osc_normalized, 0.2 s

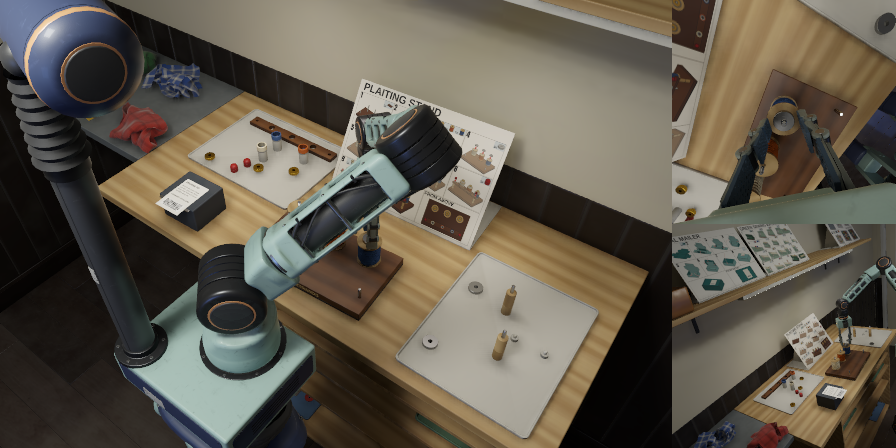R 460 28 123, 0 0 -100, -75 -67 0, 45. Base. Camera -345 -496 1103, 56 43 -71, 60 -80 -1

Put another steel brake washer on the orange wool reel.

[0.035, -0.088, 0.111, 0.000, 0.001, -0.012, 0.35, 0.000, 0.000, 0.000]
